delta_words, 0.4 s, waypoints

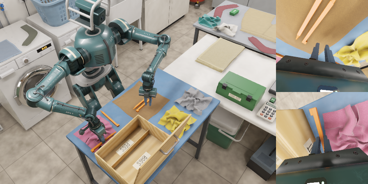R -256 1222 796, 19 97 -16, -67 25 69, 12. L 24 1218 1076, 0 98 -19, 97 -5 -26, 19. Base. Camera 2084, -3 72 70, 100 4 0

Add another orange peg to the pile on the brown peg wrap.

R left 1 up 25 away 14 tipaway 1 tipleft 1 close 4 L right 18 up 14 near 50 tipnear 9 ccw 26 tipleft 3 open 3 B500500500
